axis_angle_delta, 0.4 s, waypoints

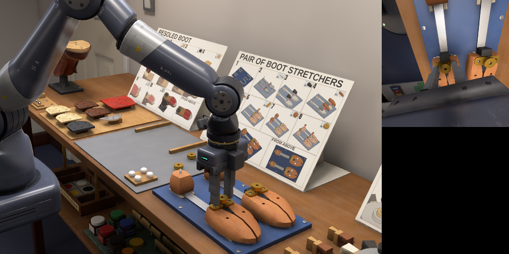R 383 -415 67, 1 -1 -100, 99 12 1, 33. Base. Camera -248 -1079 577, 59 72 -36, 78 -63 2

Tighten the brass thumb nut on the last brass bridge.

position: 0.0 0.0 0.0; rotation: 0.02 -0.10 -1.00 0.3; gripper: 0.0
base: 0.0 -0.1 0.0
